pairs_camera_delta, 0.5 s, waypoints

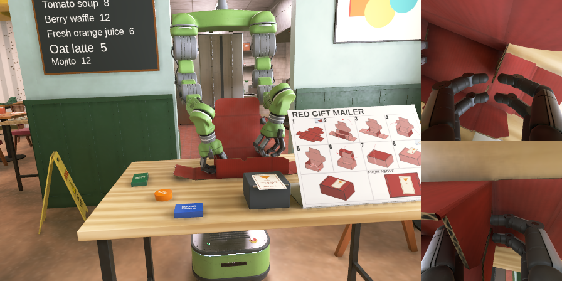R 23 126 1101, 21 87 45, -97 22 3, 0, tips 19 -9 129, 18 4 126, -18 7 129, -18 -8 131. L 228 63 1097, -15 91 39, 91 -3 41, 14, tips 18 16 131, 18 -13 130, -18 -12 130, -18 12 130. Base. Camera 368, -4 -98 -22

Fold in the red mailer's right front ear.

R: position x=+2 y=+9 z=+6 rotation rx=+1.9 ry=+0.2 rz=-0.9 thumb thumb_x=+0 thumb_y=+12 thumb_z=-8 index index_x=+0 index_y=-17 index_z=-10 middle middle_x=+0 middle_y=-20 middle_z=-14 ring ring_x=+0 ring_y=+21 ring_z=-16 | L: position x=+39 y=-17 z=-77 rotation rx=-1.7 ry=-31.1 rz=-17.3 grip=+16 thumb thumb_x=+0 thumb_y=+8 thumb_z=+0 index index_x=+0 index_y=-9 index_z=+0 middle middle_x=+0 middle_y=-10 middle_z=+1 ring ring_x=+0 ring_y=+10 ring_z=+1 | base forward=+0 left=+0 turn_left=+0.0
